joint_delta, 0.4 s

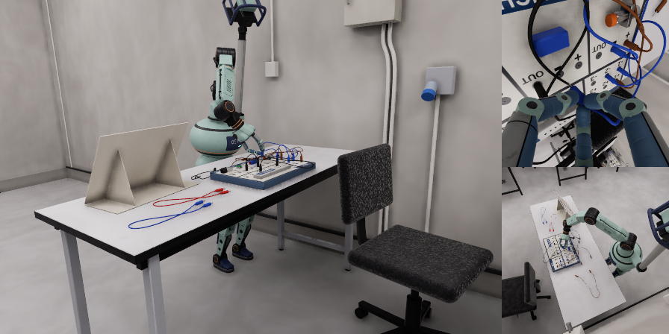R joints 46 52 83 56 61 -133, 486 -298 861, 42 50 -76, 50 57 66, 7, tips 0 -18 147, 8 2 143, -8 2 143. Torso joints 278. Base. Camera 1503 -1619 1174, -62 75 -23, 78 63 -3

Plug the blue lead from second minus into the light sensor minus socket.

R497515498509488491493t500500500i490499495m510499495 B500500500
